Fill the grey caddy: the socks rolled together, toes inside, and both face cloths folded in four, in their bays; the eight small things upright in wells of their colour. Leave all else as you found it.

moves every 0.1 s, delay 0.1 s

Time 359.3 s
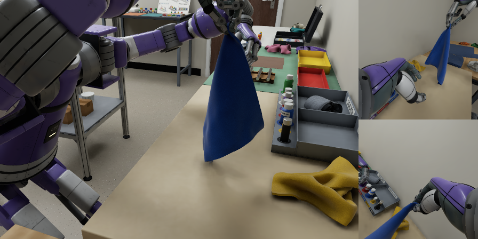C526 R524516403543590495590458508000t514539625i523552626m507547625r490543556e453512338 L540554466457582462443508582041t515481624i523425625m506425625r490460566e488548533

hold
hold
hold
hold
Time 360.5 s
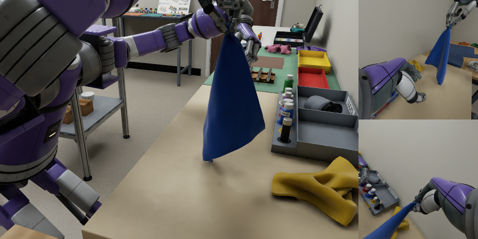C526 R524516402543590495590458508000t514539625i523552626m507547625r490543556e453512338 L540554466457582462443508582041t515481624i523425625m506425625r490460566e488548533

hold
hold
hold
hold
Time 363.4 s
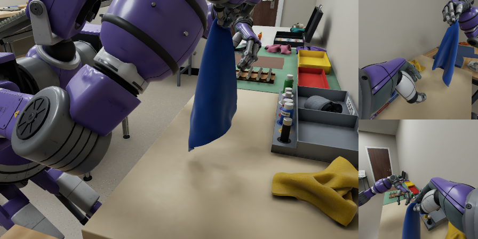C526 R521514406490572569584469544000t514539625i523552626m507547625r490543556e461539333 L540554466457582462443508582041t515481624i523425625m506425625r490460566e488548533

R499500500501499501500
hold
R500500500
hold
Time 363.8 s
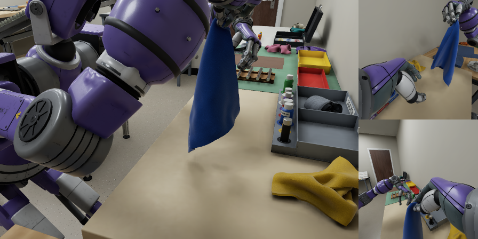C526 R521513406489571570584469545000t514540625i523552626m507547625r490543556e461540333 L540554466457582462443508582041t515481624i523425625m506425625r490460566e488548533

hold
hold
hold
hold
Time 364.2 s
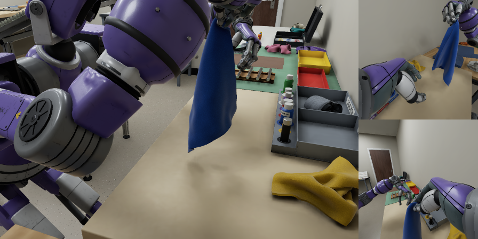C526 R521513406489571570584469545000t514540625i523552626m507547625r490543556e461540333 L540554466457582462443508582041t515481624i523425625m506425625r490460566e488548533

hold
hold
hold
hold
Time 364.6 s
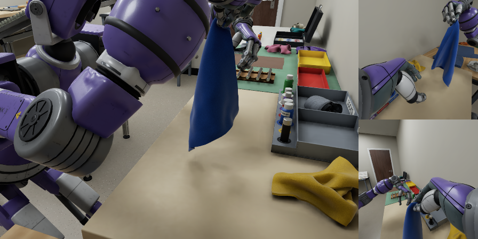C526 R521513406489571570584469545000t514540625i523552626m507547625r490543556e461540333 L540554466457582462443508582041t515481624i523425625m506425625r490460566e488548533

hold
hold
hold
hold
hold
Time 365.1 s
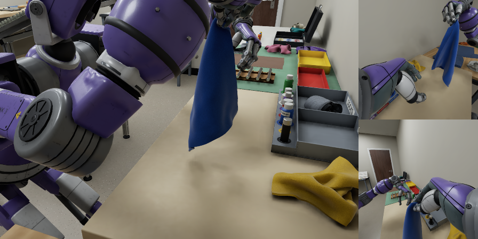C526 R521513406489571570584469545000t514540625i523552626m507547625r490543556e461540333 L540554466457582462443508582041t515481624i523425625m506425625r490460566e488548533

hold
hold
hold
hold
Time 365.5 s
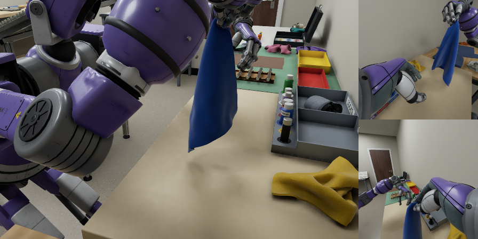C526 R521513406489571570584469545000t514540625i523552626m507547625r490543556e461540333 L540554466457582462443508582041t515481624i523425625m506425625r490460566e488548533

hold
hold
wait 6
L500501498499499501500t500498500i500501500m500501500
L500503496498498502500t500495500i500504500m500505500
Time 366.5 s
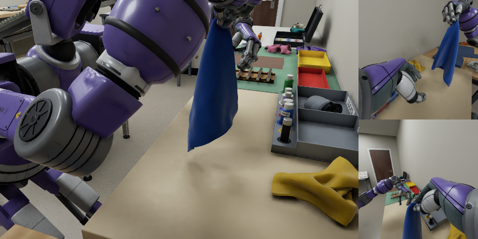C526 R521513406489571570584469545000t514540625i523552626m507547625r490543556e461540333 L540554466457582462443508582041t515481624i523425625m506425625r490460566e488548533

L501505495496497504500t500495500
L501506493495496506500t500495500i500504500m500505500
L501508490494494508500t500496500i500504500m500505500
L501510487492493509500t500497500i500504500
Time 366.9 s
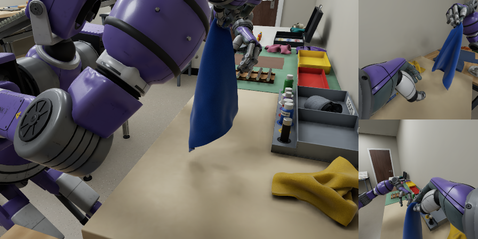C526 R521513406489571570584469545000t514540625i523552626m507547625r490543556e461540333 L541556463453575454438509578030t515475624i523430625m506431625r490460566e487550534

L501511486491493510500i501500500m500501500
L502511486491493510500t500490498i500504500m500504499r500500498
L502511487492492510500t500498500i500501500m500501500r500500499
L501512486492492510500t500493498i499504499m500504499r500500499
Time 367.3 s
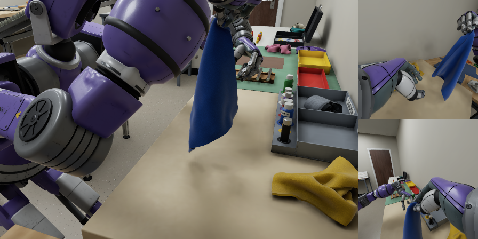C526 R521513406489571570584469545000t514540625i523552626m507547625r490543556e461540333 L541560456449561440428508569019t515469624i524433625m506435625r490460565e485553535

L501512485491493510500t500504501i500500501m500498501r500500501
L501512484491492511500i500499501
L500512483491492510500
L499512482490492510500
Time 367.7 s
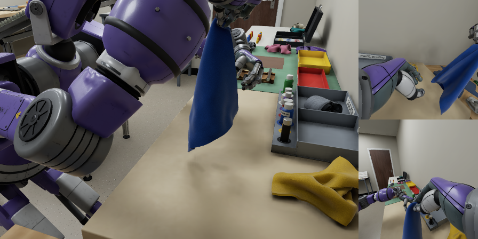C526 R521513406489571570584469545000t514540625i523552626m507547625r490543556e461540333 L541564450448546428421505561021t515470624i523434626m506434625r490460566e484555536

L498511479490492509500
L497510476490492509500
L496508475491493507500
L495507475493494505500
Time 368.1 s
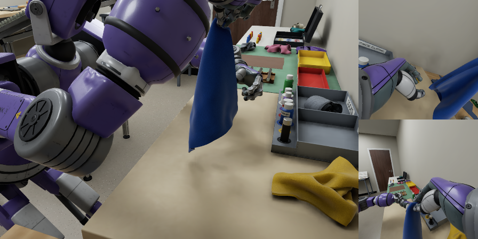C526 R521513406489571570584469545000t514540625i523552626m507547625r490543556e461540333 L541569439452525416413501549023t515472625i523433626m506433626r490460566e483559536

L495505478494495504500e502512496
L497503484495496502500e500514497
L498503488496497501500e500512497
L498502493498498501500e500508498
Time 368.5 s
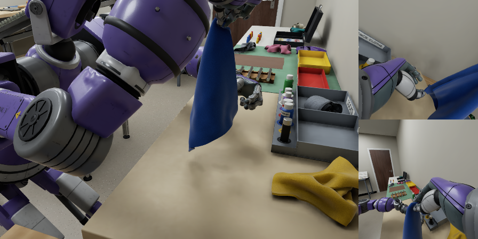C526 R521513406489571570584469545000t514540625i523552626m507547625r490543556e461540333 L539570430458515411410500543023t515472625i523433626m506433626r490460566e484565534

L499501497499499501500e499504500
hold
hold
hold
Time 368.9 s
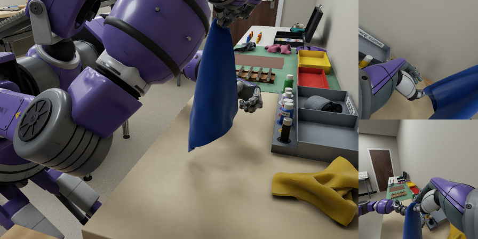C526 R521513406489571570584469545000t514540625i523552626m507547625r490543556e461540333 L539571428459514410409500542023t515472625i523433626m506433626r490460566e484566534

L499500498
L498500495
L497499492
L496499490
L494500487e503508495
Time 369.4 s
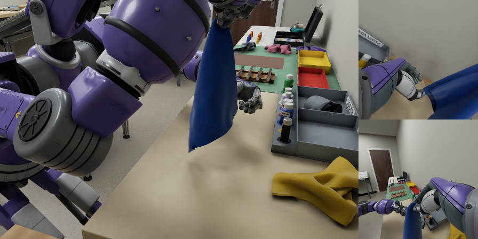C526 R521513406489571570584469545000t514540625i523552626m507547625r490543556e461540333 L538570426459514410409500542023t515472625i523433626m506433626r490460566e485566533

L494500486e503509495
L494500487
L495500489
L497500492
